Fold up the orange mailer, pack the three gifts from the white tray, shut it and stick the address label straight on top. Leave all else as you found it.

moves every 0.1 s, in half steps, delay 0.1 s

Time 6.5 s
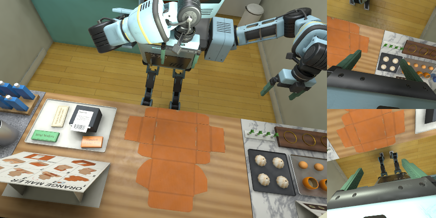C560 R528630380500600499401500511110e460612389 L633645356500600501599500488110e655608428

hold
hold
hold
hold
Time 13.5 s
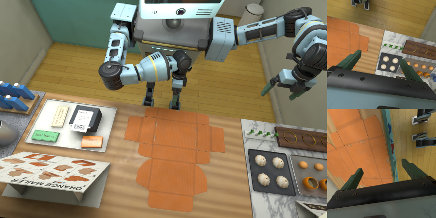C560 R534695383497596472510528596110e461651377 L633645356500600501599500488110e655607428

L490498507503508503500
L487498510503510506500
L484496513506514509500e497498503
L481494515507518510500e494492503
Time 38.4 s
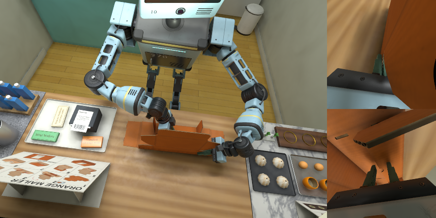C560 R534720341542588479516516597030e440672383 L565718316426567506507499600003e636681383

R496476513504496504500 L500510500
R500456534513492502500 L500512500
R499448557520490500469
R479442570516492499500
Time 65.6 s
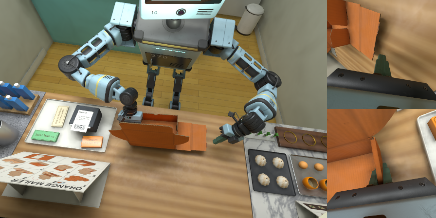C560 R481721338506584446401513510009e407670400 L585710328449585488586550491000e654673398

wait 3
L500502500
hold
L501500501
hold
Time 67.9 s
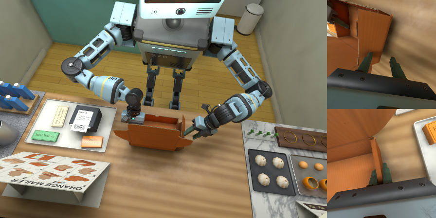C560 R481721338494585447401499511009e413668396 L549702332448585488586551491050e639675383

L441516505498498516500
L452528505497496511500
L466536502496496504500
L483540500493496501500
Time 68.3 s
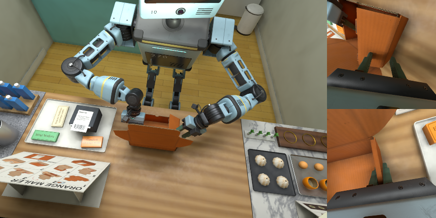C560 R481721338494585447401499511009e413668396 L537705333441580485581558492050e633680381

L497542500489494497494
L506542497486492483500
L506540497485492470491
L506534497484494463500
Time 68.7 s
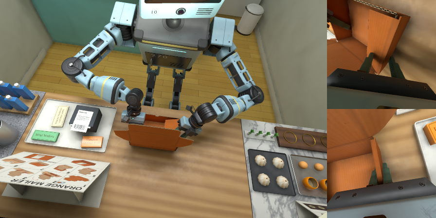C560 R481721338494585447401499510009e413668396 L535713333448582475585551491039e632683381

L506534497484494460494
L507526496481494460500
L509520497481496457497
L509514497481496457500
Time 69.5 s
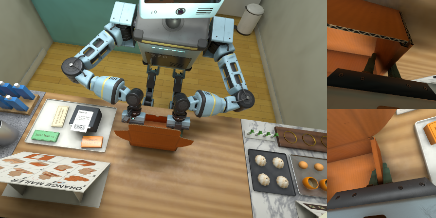C560 R482721338495585447401500510009e413668395 L536719333500586448599493489028e614678371

L514506495499498504500
L510510496501498510500
L507508496501496504500
L509508497502496493500
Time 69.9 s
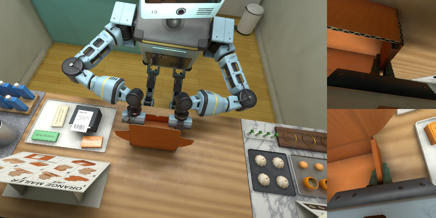C560 R481721338495585447400500510009e413668396 L538719333494584447599499489009e617678372

L510512496499498482506
L510516496499498479500
L507516496499498479500
L507504496
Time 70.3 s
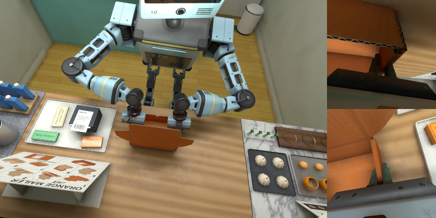C560 R481721338495585447400500510009e413668395 L538720333502584446599491489016e615678371

L506496497500498494500
L506496497
hold
hold
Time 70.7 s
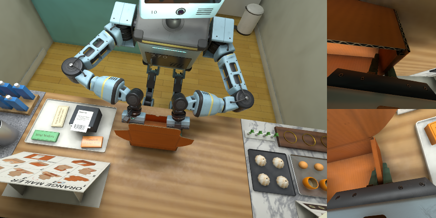C560 R482721338495585447400500510009e413668396 L539720333505584446599487489016e613677370

R497510506501500501525 L500500500501498513518
R496510507 L497500503504498527500
R497508506 L496498504503498520500
R497498506503498500500 L499492504503500506500
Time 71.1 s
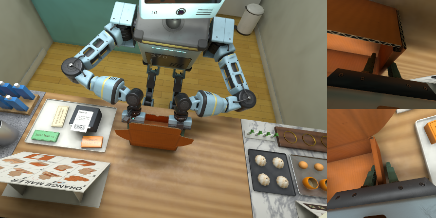C560 R481721339494585448400500510034e413668396 L539720333496585447600499491034e617679372

R500456514513498499500 L498452516514500500500
R500410523523502497500 L504412527527498499500
R488400528527510496500 L518406530534492503500
R473418529526520492500 L529424524538482510500e517450495
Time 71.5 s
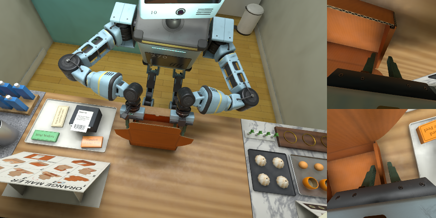C560 R481709343495591458401500511034e412662395 L539707337496591459600501492034e617674370

R459448523520538489500 L532450516538470519500e532460505
R452474519514552489500 L534466509536460526500e538484513
R446488516510558490500 L537476506535456527500
R442494515510558490500 L540480506535456527500
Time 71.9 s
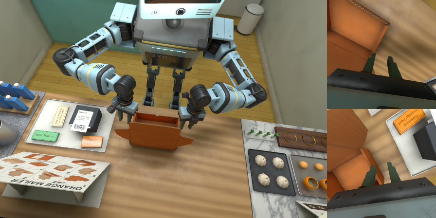C560 R471699348492596473409504541034e408656398 L546696341487598483597516519034e623666371

R439496515510558490500 L541480505534456529500
R438496516510558490500 L540480503534456529500
R438496516510556490500 L534482498535456527500
R438498516509556489540 L528482492535456527506
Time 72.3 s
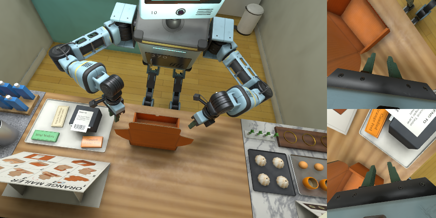C560 R458698351491598484436506577034e402657404 L555692341468595501579526555034e633668377

R436500515506558492500 L521482482535458530500
R435500513503558494500 L517480472535462533500
R432500510501560496500 L508480459535464536500
R432502510501560496500 L498480449535464536500
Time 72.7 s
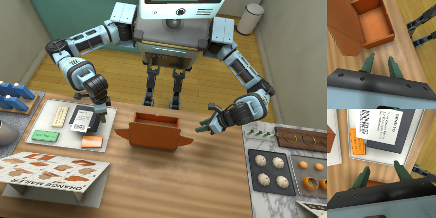C560 R443698354493599492476506597074e395657412 L560687336444582512552523583040e639671382

R431504512500558497500e475494541 L492480440535466536500
R429504510500558497500 L491478439536466537500
R429502510500558497500 L491480439536464537500
R431502512500558497500 L489480443532466533500
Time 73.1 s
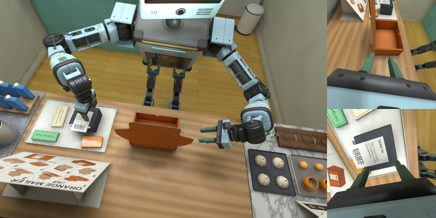C560 R427699356493600496522506597074e390657421 L559683323420559514522508597040e636675381

R431502512499560499500 L493488465520480520500
R431504512499560499500
R432504510500558497500 L500500500499498501500
R432502510500558497500
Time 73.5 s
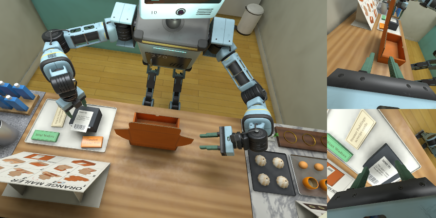C560 R414699358494600498558505581074e386657429 L558681317412547510510497599040e633678380

R429502510500558497500
R429502510500558497500 L500500500
R431502512499560499500
R432502510499558499500
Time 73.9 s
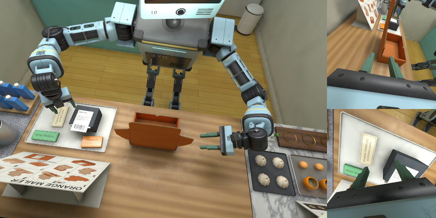C560 R396700361497600500591503542074e384657435 L558681317412547509509498600040e634678380

R431504512500558497500
R436504509500554497500
R460502505499534499500
R487500501
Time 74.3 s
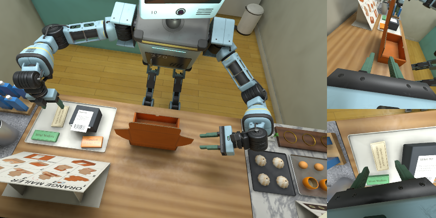C560 R382700363500600501600500501074e383657439 L558681317412547509509498600040e634678380

hold
hold
R503536497e500502500
R503572494500498500500e500510500
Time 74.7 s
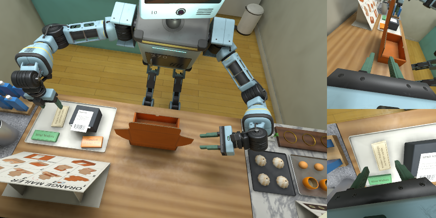C560 R382701363500600500600500500074e383657439 L558681317412547509509498600040e634678380

R500586497e500514500
R500582500e501522501
R501568501e501518501
R501552501
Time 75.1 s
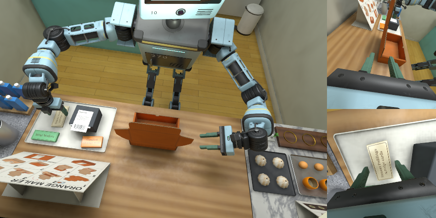C560 R382717362500600501600500500074e383660439 L558681317412547509509498600040e634678380

R499528501
hold
hold
R500502500500500500460
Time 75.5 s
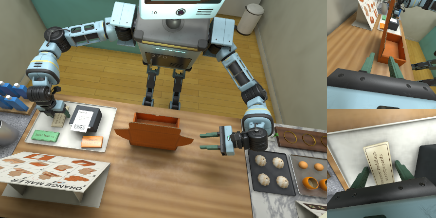C560 R382724362500600500600500500074e383662439 L558681317412547509509498600040e634678380

R500502500500500500460
R500502500500500500460
R500502500500500500460
R500500500501500501490
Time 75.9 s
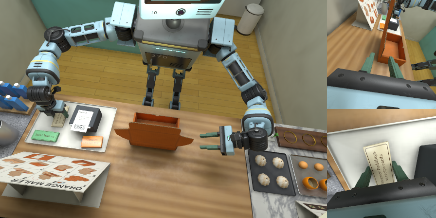C560 R382724362500600500600500500057e383662439 L558681317412547509509498600040e634678380

R500490500501500501490
R500474500500500500490
R499440499
R500412497
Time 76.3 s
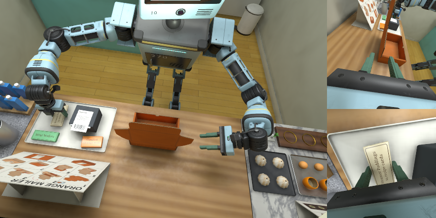C560 R382720363499600501600501500057e383661439 L558681317412547509509498600040e634678380

R501400499
R501408499
R501444499
R500482500
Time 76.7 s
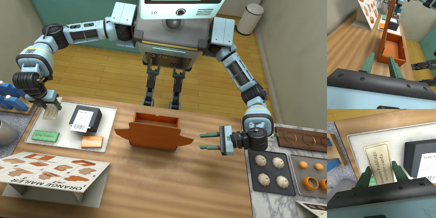C560 R382700362500600500600500500057e383657439 L558681317412547509509498600040e634678380

hold
R499500499
R507500499500496500500
R544498494500474500500
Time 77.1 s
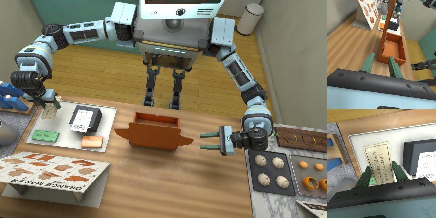C560 R382700362500600501600500501057e383656438 L558681317412547509509498600040e634678380

R581498488500450500500
R598500489500440500500e506500480
R601500489500438497500e507496476
R599498487500440497500
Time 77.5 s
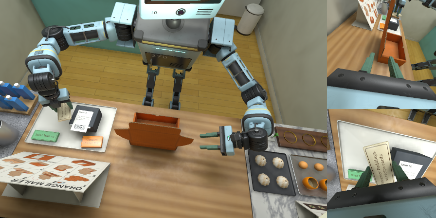C560 R400699360499600500593501537057e384657435 L558681317412547509509498600040e634678380

R599498487501440499500
R599498487501440499500
R599500487500440497500
R598500489500440497500
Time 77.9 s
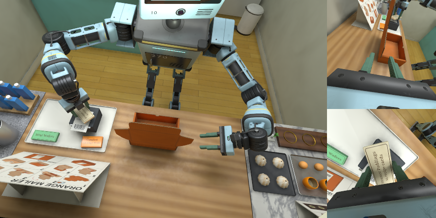C560 R422699357499600500566500575057e387657427 L558681317412547509509498600040e634678380

R598498489500440500500
R599498487500440500500e535498441
R601500486500442497500e540496438
R606500486500458497500
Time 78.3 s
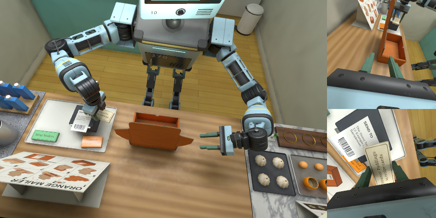C560 R444699355499600500525500597057e394658415 L558681317412547509509498600040e634678380

R612500486500478500500
R618500480500492500500
R620502480
R620504480
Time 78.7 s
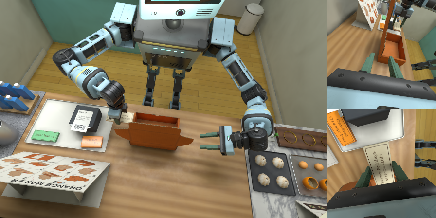C560 R469699351500600501510499600057e407659399 L558681317412547509509498600040e634678380

R620502480
R620502480
R619508482
R602532484
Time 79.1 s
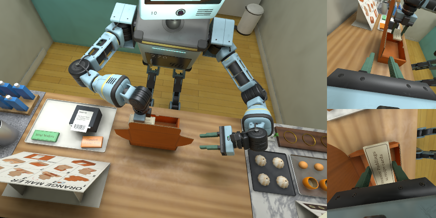C560 R496700347500600501510499599057e427659385 L558681317412547509509498600040e634678380

R578560488e562520481
R541592494
R510608499
R497586500499500499500
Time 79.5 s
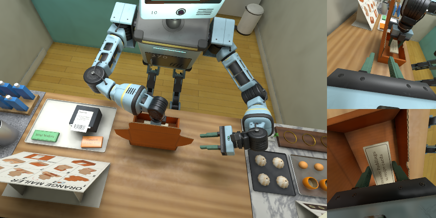C560 R511715345500600501510499599057e442664380 L558681317412547509509498600040e634678380

R497546500497500500513
R499518501
R499506501
hold
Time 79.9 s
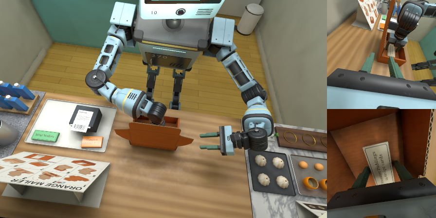C560 R510725345500600499510501599070e442670381 L558681317412547509509498600040e634678380

R497494500
R499450499
R497402500
R479390504
R453404506
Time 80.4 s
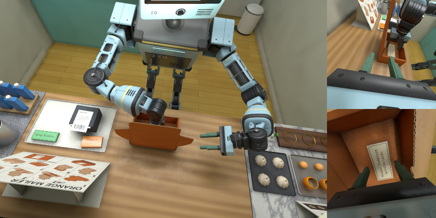C560 R510714345500600499510501599070e441665381 L558681317412547509509498600040e634678380

R419440512
R394476517
R381496518
R381498518
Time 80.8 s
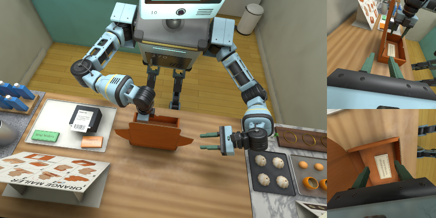C560 R493700348500600499510501599070e427658386 L558681317412547509509498600040e634678380

R382498520
R381498518503500500500
R381498515
R381498510500500500497
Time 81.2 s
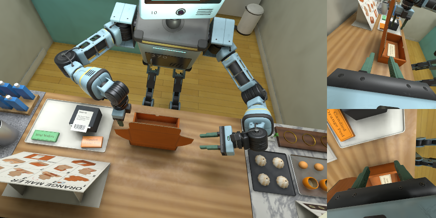C560 R467699352500600500510500600070e407659399 L558681317412547509509498600040e634678380

R380500497
R381502484501498501500e461492552
R382502476e473490538
R383502471e480494531
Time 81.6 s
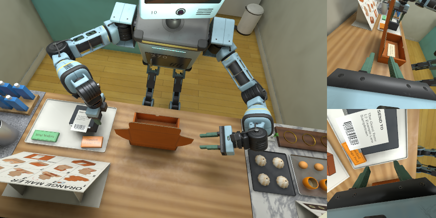C560 R443699352500600499510501600067e395658413 L558681317412547509509498600040e634678380

R384502470500500500500e487500521
R384502470e491496514
R383504471e496492507
R383502469499498501500e503494494
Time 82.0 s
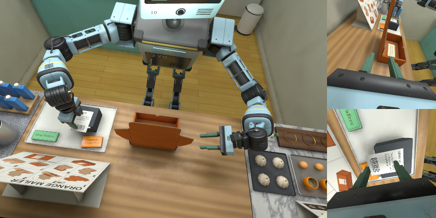C560 R414700345501600500509500600067e392657418 L558681317412547509509498600040e634678380

R384502467
R387502470
R401500473
R418502476
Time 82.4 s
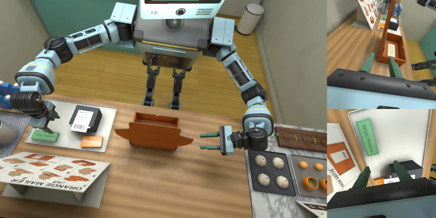C560 R388700338501600500508500600067e394656414 L558681317412547509509498600040e634678380

R430502479
R456500487
hold
R500500497
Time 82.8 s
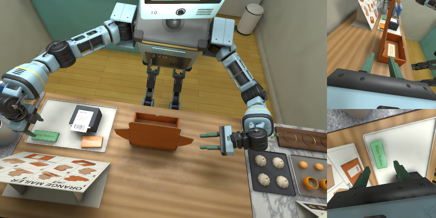C560 R373700335501600500508500600067e400654407 L558681317412547509509498600040e634678380

hold
R499504499500500500503
R497532500
R497566503
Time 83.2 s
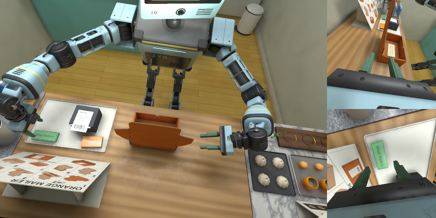C560 R373701334500600500508500600070e400654406 L558681317412547509509498600040e634678380

R496584504
R499582501
R500558500
R501532499
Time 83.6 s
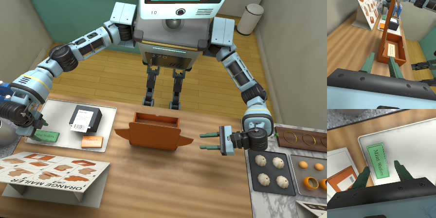C560 R372717335500600500508500600070e400661407 L558681317412547509509498600040e634678380

R500520500
R500518500
R499512501
hold
